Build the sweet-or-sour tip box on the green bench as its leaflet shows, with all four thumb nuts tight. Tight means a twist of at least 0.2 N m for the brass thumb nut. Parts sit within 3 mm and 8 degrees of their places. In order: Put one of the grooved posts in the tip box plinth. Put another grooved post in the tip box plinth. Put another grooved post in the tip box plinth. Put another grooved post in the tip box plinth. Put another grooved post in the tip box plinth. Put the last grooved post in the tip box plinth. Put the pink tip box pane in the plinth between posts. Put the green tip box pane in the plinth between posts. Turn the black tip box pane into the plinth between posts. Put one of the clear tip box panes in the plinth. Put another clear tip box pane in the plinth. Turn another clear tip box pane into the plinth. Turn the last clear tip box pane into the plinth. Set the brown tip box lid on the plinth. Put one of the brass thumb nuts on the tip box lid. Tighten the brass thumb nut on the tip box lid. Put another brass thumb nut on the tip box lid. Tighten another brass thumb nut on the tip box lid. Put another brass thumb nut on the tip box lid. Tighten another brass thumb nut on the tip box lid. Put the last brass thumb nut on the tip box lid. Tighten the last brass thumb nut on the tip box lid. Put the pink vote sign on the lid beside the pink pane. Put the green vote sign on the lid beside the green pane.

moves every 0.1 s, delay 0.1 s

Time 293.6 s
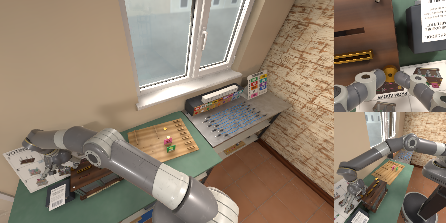C544 R359693332499600499402499482012t500481676i530625657m500516677r470622659e450596307

R502504502500549499500m500504503
R502501502501533499500
R502497502
R500496500500486500500
R500497500500463500500m500499499
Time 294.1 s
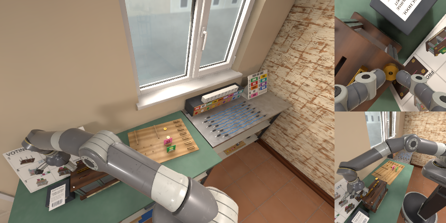C544 R360693333500600500411500545015t500481676i530625657m500519680r470622659e450594304

R501499500500452500500m500498498
R500499500500450500500m500497498
R500499500500450500500
R500500500500450500500
R500500500500451500500
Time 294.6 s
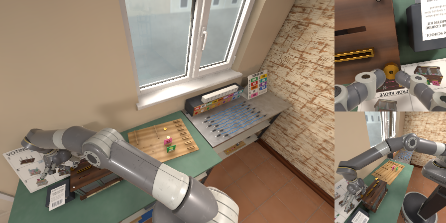C544 R360692333500600500407500464013t500481676i530625657m500517678r470622659e451595306

R501500501500451500500
R501500500500451500500
R500500499500452500500
R500500500500452500500
R500500501500453500500e505507511
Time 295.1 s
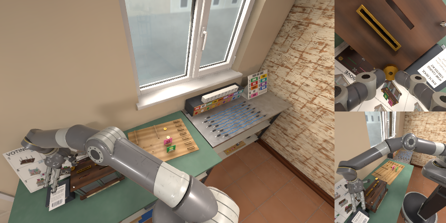C544 R360692332500600500476500403013t500481676i530625657m500517678r470622659e452596309

R500500500500453500500e508511517
R500500501500462501500e506510516
R500500500500482500500
hold
R500500499500500500500
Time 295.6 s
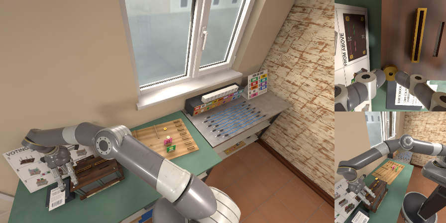C544 R360692333500600500546500411013t500481676i530625657m500517678r470622659e454600315

hold
hold
R500504500
R500508500500504500500
R501507500500521500500e497496493
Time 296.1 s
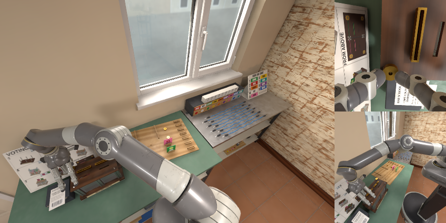C544 R359693333500600500546500411013t500481676i530625657m500517678r470622659e454600315

R500505500500539500500e494490485
R499504500500547500500e494493487
R499504501501548500500e497496492
R500503501501548500500t500501500m500501501e498498496
R500503501500549500500
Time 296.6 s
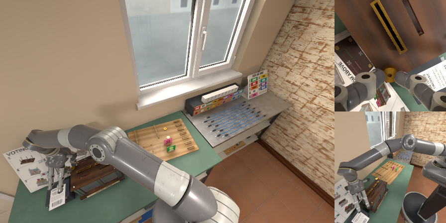C544 R359694332500600500471500404012t500481676i530625657m500516677r470622659e452597310

R499504502500550500500m500501502
R499504503500551500500
R500504502500551499500
R501502500500550499500t500501501
R501503500500550500500m500497500
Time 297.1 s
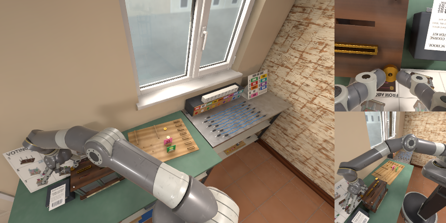C544 R359694333500600499408499461015t500481676i530625657m500519679r470622659e451597307

R501503502500550500500m500496499
R501503501500550500500
R501500499500537500500m500495498
R501496499500516500500m500494498
R500495499500490500500
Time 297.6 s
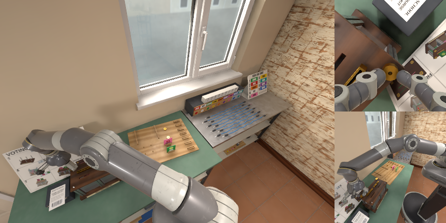C544 R359694333499600500411499546015t500481677i530625657m500519680r470622659e450595305

R500496500500466500500t500500499m500495498
R500498500500454500500m500499499
R501500501500451500500m500501500
R501500501500450500500m500503501
R500499500500450500500
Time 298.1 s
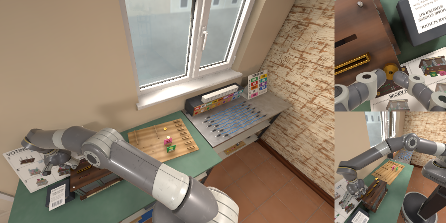C544 R360692333500600500401499487009t500482676i530625657m500514677r470622659e451595306

R500499500500451500500
R500500500501451500500
R500501500501451500500
R501500499500451500500
R501500500500451500500
